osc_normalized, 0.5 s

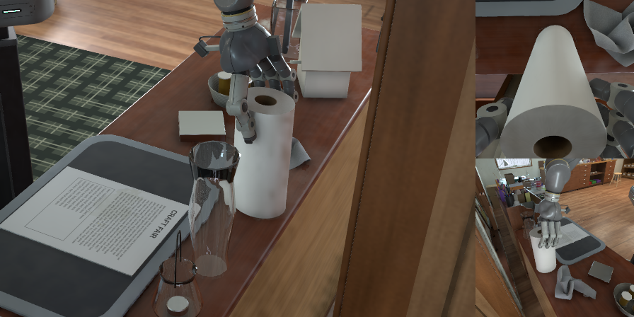R 589 475 195, 22 21 -95, -66 75 2, 84, tips 0 -56 176, 30 46 178, 0 52 178, -30 45 178. Camera 1683 -25 916, -76 32 -56, 35 93 5

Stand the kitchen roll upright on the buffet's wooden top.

[-0.004, -0.003, -0.003, 0.000, 0.000, 0.000, -0.13, 0.000, -0.182, 0.021, 0.000, 0.111, 0.015, 0.000, 0.096, 0.006, 0.000, 0.103, 0.012]
